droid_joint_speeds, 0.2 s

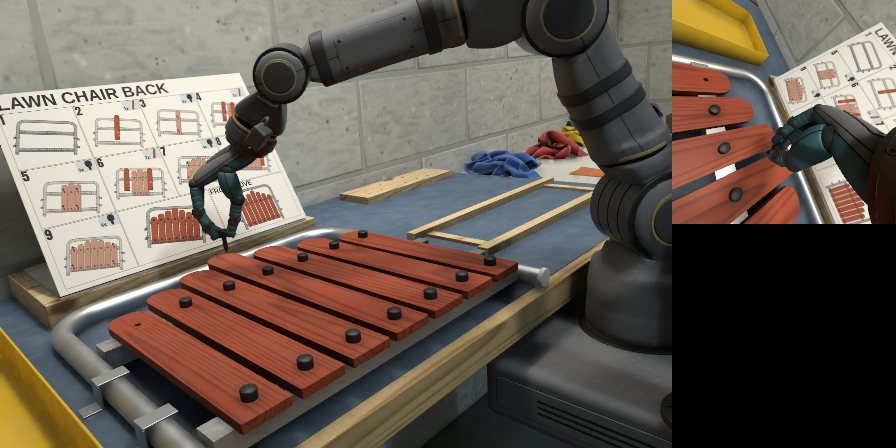R joints -53 19 -11 83 -4 42 13, 447 367 103, -1 0 -100, 84 54 -1, 8, tips 13 28 104, 20 48 105, 5 50 105. Torso joints 429. Base. Camera -165 706 289, 72 -63 -27, -68 -73 -10

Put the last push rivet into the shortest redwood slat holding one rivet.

[-0.31, 0.58, 0.06, -0.84, -0.17, 0.34, 0.38, 1.00, 0.000, 0.000, 0.000, 0.000, 0.000, 0.000, 0.000, 0.000, 0.000, 0.000, 0.000, 0.000, 0.00]
